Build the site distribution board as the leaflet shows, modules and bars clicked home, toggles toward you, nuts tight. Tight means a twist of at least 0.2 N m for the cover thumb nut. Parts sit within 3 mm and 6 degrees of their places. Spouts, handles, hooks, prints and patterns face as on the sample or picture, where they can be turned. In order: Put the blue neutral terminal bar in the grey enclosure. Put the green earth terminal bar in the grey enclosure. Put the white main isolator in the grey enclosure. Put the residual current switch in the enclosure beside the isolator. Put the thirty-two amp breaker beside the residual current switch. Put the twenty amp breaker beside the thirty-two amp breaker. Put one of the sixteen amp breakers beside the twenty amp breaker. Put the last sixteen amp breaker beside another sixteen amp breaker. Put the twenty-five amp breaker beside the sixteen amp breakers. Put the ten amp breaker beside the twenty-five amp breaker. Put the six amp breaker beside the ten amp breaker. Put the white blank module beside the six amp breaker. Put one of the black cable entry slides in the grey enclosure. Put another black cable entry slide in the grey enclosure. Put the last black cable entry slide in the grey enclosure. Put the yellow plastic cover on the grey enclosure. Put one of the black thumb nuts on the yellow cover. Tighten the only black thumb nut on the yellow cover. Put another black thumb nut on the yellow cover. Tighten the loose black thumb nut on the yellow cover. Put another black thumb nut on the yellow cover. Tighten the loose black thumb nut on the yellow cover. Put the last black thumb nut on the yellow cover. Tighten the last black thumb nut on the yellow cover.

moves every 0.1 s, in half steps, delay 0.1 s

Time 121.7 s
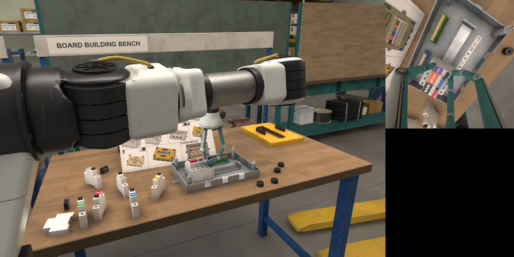C517 R518607482497600503537503407028t500454701i504506701m495506701e552520397

hold
R499490494
hold
hold
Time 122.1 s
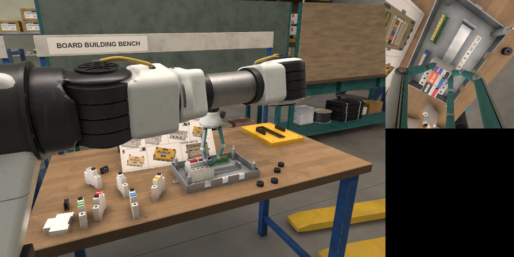C517 R518607481498600502537502407028t500454701i504505701m495505701e551520397

Rt500492500i513507500m487507500
Rt500467498i514508499m486508499
Rt500467497i513508498m487508498
Rt500468495i510506499m490506499
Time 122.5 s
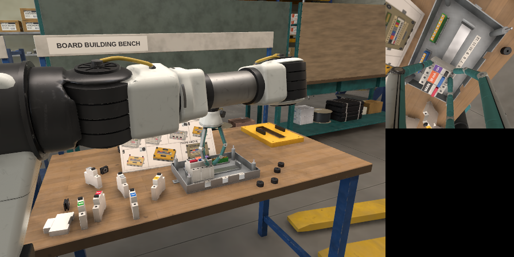C517 R518606481498600502537503407066t500425699i516512700m482512700e552520397

Rt500497499i504500500m497500500
Rt500508502i501498501m501498501
R498498498t500513502i498497500m503497500
Rt500507501
